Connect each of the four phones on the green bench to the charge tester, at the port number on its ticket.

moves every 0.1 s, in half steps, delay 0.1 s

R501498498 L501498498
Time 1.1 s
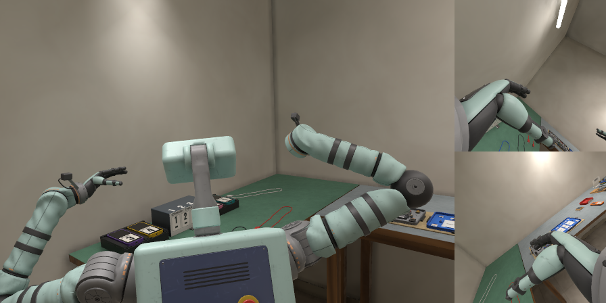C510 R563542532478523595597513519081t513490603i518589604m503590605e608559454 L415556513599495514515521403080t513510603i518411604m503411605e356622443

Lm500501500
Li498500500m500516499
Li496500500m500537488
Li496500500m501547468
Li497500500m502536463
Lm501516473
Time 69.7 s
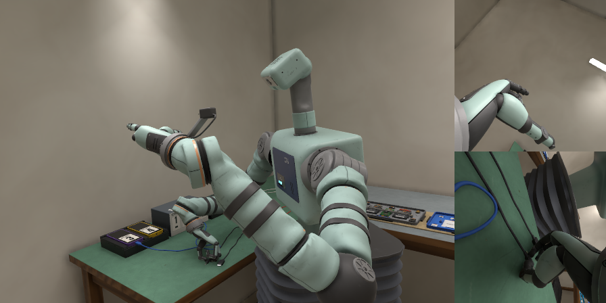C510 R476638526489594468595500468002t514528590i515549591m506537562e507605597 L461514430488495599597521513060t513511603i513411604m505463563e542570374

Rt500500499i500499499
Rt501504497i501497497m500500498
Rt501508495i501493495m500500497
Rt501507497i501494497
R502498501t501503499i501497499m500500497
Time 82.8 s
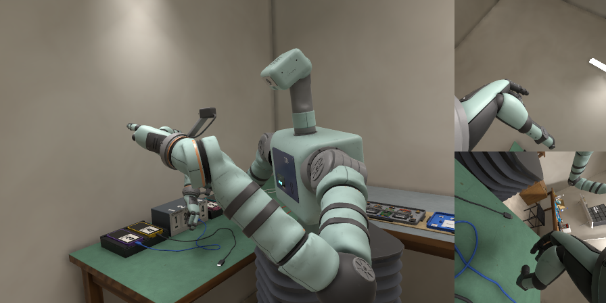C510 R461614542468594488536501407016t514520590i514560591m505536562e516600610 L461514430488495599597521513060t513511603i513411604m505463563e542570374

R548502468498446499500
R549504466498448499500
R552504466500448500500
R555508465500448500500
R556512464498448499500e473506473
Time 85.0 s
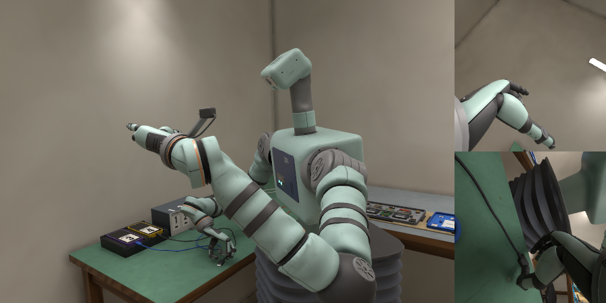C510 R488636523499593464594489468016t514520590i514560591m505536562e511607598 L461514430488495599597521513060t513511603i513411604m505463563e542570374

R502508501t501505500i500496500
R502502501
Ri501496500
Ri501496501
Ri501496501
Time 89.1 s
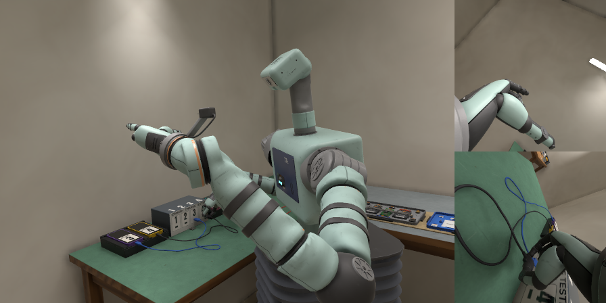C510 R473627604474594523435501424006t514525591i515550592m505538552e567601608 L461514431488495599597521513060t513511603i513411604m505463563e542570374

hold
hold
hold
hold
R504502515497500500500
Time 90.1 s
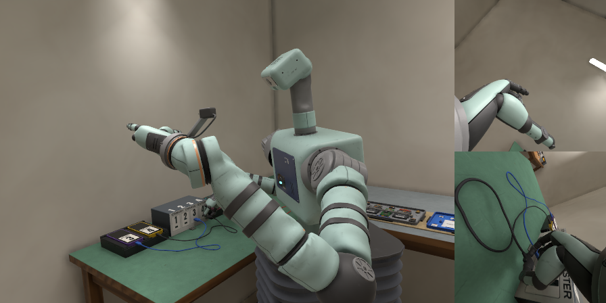C510 R473629611473594520435497424006t514525590i516550593m505538552e567601608 L461514431488495599597521513060t513511603i513411604m505463563e542570374

R492498511
R495498506
R496498505
Re494506495
Rt502510495i501491495
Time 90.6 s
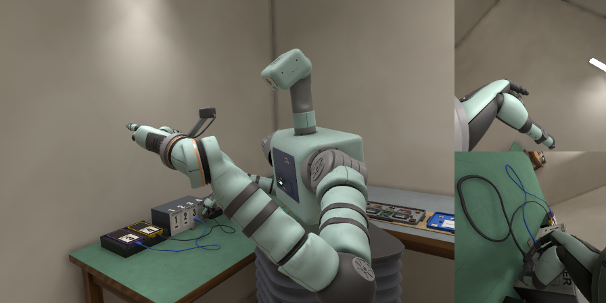C510 R470630614472594520435497424006t514525590i516550593m505538552e565601610 L461514431488495599597521513060t513511603i513411604m505463563e542570374

Rt502512494i501489494
Rt501509496i500492496
Rt501510495i501491495
Rt501512494i502489494
Rt502513494i503488493
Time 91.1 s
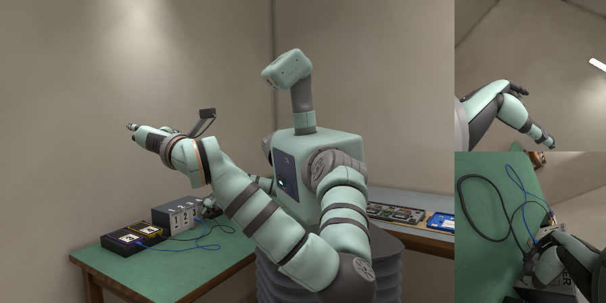C510 R470630614472594520435497424006t514525590i515551592m505538552e565602609 L461514430488495599597521513060t513511603i513411604m505463563e542570374

Rt502515493i503486492
Rt501513494i501488494
Rt501509496i498492496
Rt501510495i500490495
hold
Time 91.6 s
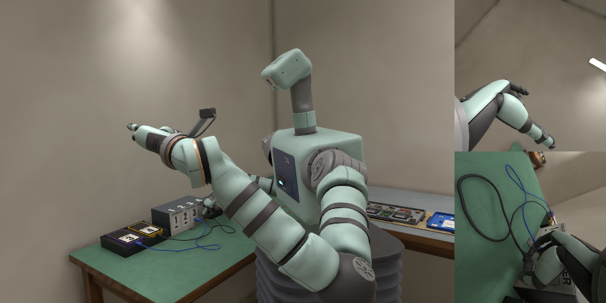C510 R470630614472594520435497424006t514526590i517550593m505538552e565602609 L461514430488495599597521513060t513511603i513411604m505463563e542570374

R500498503t501511495i501489494
R499498504500498500500t502514493i503487492
R498498503501496498500t502516491i503485490
R496498505502496497500t502519489i504483488
R495498506504494498500t502521488i504481487
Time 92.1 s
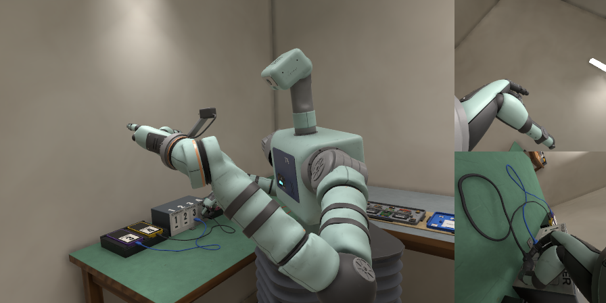C510 R470630614473594520436498423006t515525590i515550593m505538552e564601610 L461514430488495599597521513060t513511603i513411604m505463563e542570374

R494498508504492498500t502523486i504479485
R491498509502492497500t502524485i505478484
R491500509501494498500
R494500508501496498500
R495498506501496498500
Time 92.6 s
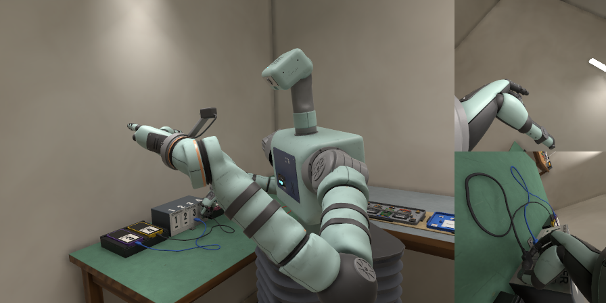C510 R469630615473594521441501419006t517526591i515550592m505538552e561600613 L462514430488495599597521513060t513511603i513411604m505463563e542570374

hold
hold
hold
hold
R498500503t499521487i504481487
R499500502t499509496i502491496
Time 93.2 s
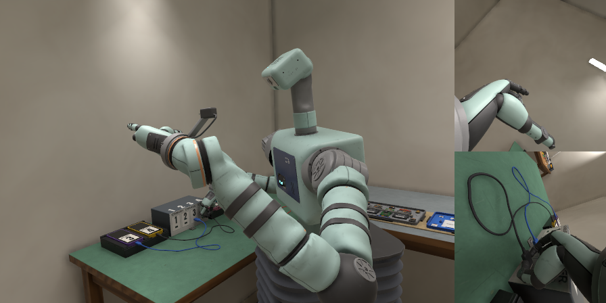C510 R468630616474594521443502418006t518526591i515550592m505538552e561599613 L462514430488495599597521513060t513511603i513411604m505463563e542570374

Rt500499500i500500501
R502498501i499501500
Rt500498500i499502500
R503498500t500497500i500502499
Rt499495500i499505499
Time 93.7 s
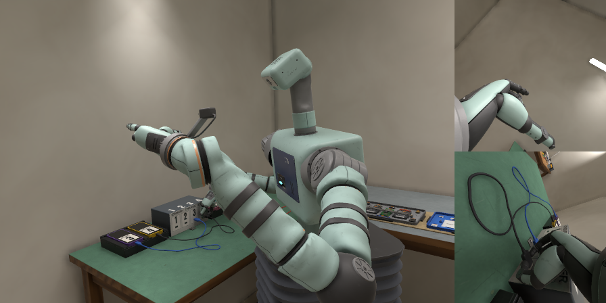C510 R468630616474594521443502418008t518524591i515552593m505538552e561599613 L461514430488495599597521513060t513511603i513411604m505463563e542570374

Rt498496500i499506499m500499504
Rt497499500i499504500m500498506
Ri500501500m500499506
R504498498t498502500m500500505
R516500484500504500500m500501504
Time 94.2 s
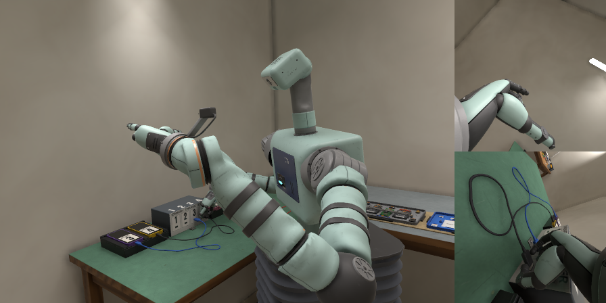C510 R469630616474594521443502418014t515521591i514557592m505536558e561599613 L461514431488495599597521513060t513511603i513411604m505463563e542570374

R530502472499510502500t500503500i501497500m500501503
R521500481499512504500t500505500i500494500
R508498496499510502500i500495500m500500501
R500498500500506500500i500494500
R499500502500502500500i501494499
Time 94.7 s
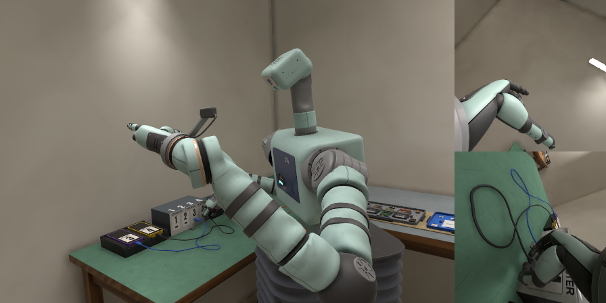C510 R473631612474594522436501423006t514526591i515552592m505537562e567601609 L461514430488495599597521513060t513511603i513411604m505463563e542570374

Rt500502499i501494499
Ri501495500
R502496501t500503500i500495500
Rt500503500i500501500
R500498503t500504500
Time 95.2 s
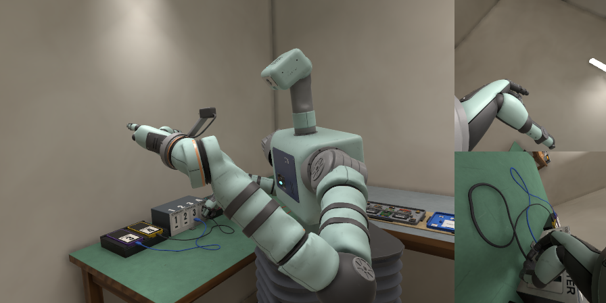C510 R472631612474594522436501423000t515528591i516545592m505537562e566601609 L461514431488495599597521513060t513511603i513411604m505463563e542570374

R500498507t500505500i500502500
R497498508
R494498508t499504500
R492498511t499504500
R488500513t498500500
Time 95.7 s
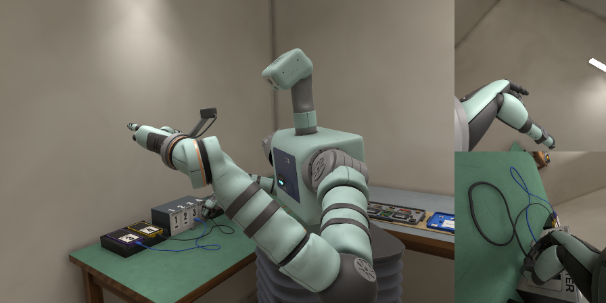C510 R472631613474594522436501423000t517533591i516548592m505537562e566601610 L462514430488495599597521513060t513511603i513411604m505463563e542570374

R486502517t499505496i501493496m500500499
R484502518t499511492i502486492m500500497
R487500518t500517489i503483489
Rm500500497e488506499
Rm500500497
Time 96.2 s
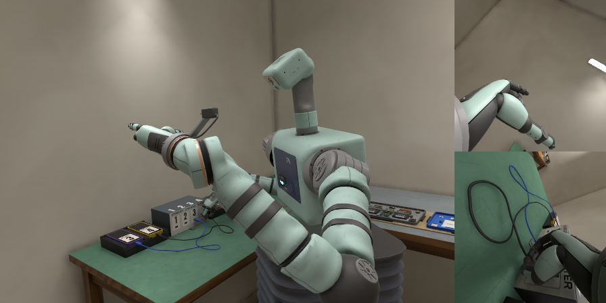C510 R471630614474594522436501423000t518533590i517547591m505537560e564601611 L462514430488495599597521513060t513511603i513411604m505463563e542570374

R487502515t500516489
Rm500500497
hold
R488502513t500515491i502486492m500500498
R492502511t499511493i501489494m500500498
R495502506t499509495i501491496m500500498
R500500503t498507496i500493497m500501498
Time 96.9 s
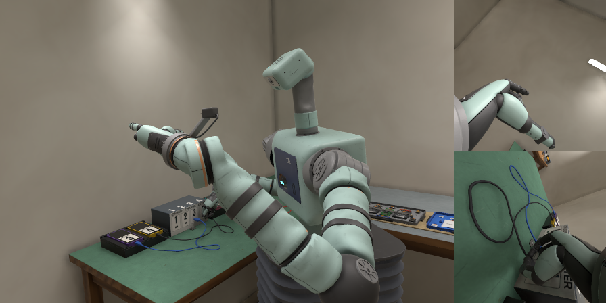C510 R471630614474594522436501423000t518534590i517547591m505537555e564602610 L462514430488495599597521513060t513511603i513411604m505463563e542570374

R504500498t497506497i499494498
R505498496t498505498i499495498
R505498496t499504498
Rt499503498i501496498
Ri501497498m500500501
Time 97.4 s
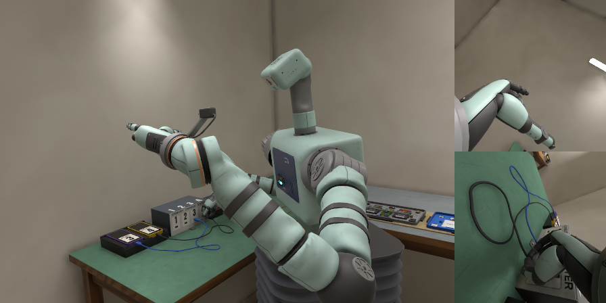C510 R472631613474594523436501423000t516533591i515547592m505538553e566601609 L461514431488495599597521513060t513511603i513411604m505463563e542570374

Rm500500502
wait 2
Rt500501499i500499499m500499502
R500496500t500496500i499504500m500499504
Rt500493500i499507500m500500505
R503492500t500492501i499507501m500500503
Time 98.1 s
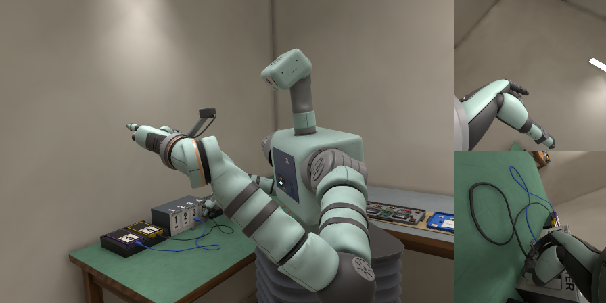C510 R472631613474594522436501423000t515531590i516547591m505537556e566601609 L461514431488495599597521513060t513511603i513411604m505463563e542570374

R507476497t500493500i499505500m500500502
R509458494t500497500m500500503
R515434489t499494500i499506500m500500503
R522418484t499494500i499506500m500500502e515460531
R527422480e517462524
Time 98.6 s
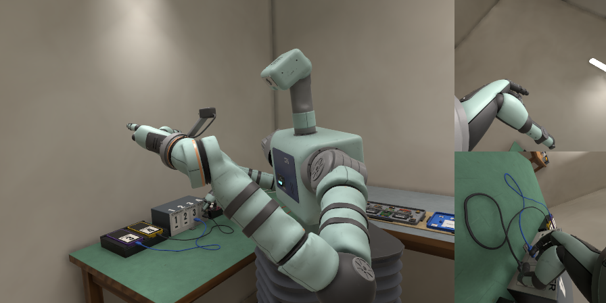C510 R473622611474594523436501424011t514523591i514556591m505537562e568597613 L461514431488495599597521513060t513511603i513411604m505463563e542570374

R528434478
R524448480i500501500
R518462486
R511476491
R508486496
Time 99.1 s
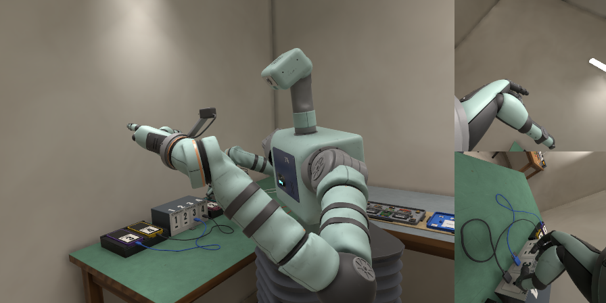C510 R480606606474594523436501424018t514518590i514561592m505537562e572587619 L461514430488495599597521513060t513511603i513411604m505463563e542570374

R506490499
hold
hold
hold
B499498496
B494494486
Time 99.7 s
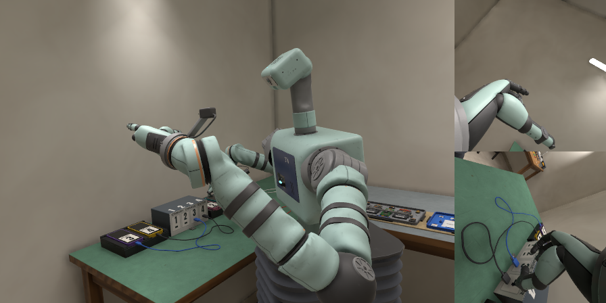C510 R480604606474594523436501423018t514518590i514561592m505537562e573586620 L461514431488495599597521513060t513511603i513411604m505463563e542570374

B488488471
R505500506 B482482457
B477477445
B473473437
B470471431
